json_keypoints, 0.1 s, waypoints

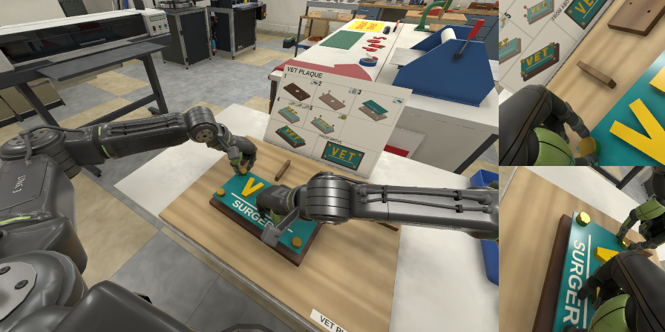R 359 96 72, 1 0 -100, 49 87 1, 19, tips 15 23 125, 15 71 126, 6 44 75, -10 40 66, -21 39 60. L 496 229 77, 0 1 -100, -87 49 0, 10, tips 14 -29 125, 17 -63 125, 7 -45 70, -10 -41 62, -22 -40 56. Base. Camera 94 33 528, 65 29 -70, 40 -92 0
{"right": {"points": [358.0, 95.3, 191.8, 349.9, 78.4, 71.6, 369.0, 112.6, 71.9], "thumb": [15.1, 23.1, 124.7], "index": [15.0, 70.8, 125.9], "middle": [6.4, 43.5, 74.5], "ring": [-9.6, 40.1, 66.4], "little": [-21.2, 38.9, 59.7]}, "left": {"points": [496.1, 227.7, 197.4, 483.1, 235.9, 77.5, 509.2, 221.2, 77.4], "thumb": [14.4, -29.1, 124.6], "index": [16.8, -63.2, 125.4], "middle": [6.9, -44.8, 69.7], "ring": [-9.6, -41.2, 62.0], "little": [-21.8, -39.8, 55.9]}, "base": [0.0, 0.0, 0.000]}

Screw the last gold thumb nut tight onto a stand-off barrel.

{"right": {"points": [357.9, 94.5, 176.9, 350.0, 78.7, 56.8, 368.4, 110.7, 57.1], "thumb": [17.0, 26.1, 125.0], "index": [15.0, 72.4, 125.6], "middle": [6.3, 43.6, 74.6], "ring": [-9.6, 40.1, 66.6], "little": [-20.8, 38.9, 58.8]}, "left": {"points": [497.0, 228.2, 195.7, 481.7, 237.5, 75.8, 512.2, 220.3, 75.6], "thumb": [14.1, -24.9, 124.6], "index": [16.8, -66.2, 125.4], "middle": [6.9, -44.8, 68.9], "ring": [-9.6, -41.2, 61.2], "little": [-21.6, -39.8, 56.0]}, "base": [0.1, 0.1, 0.000]}
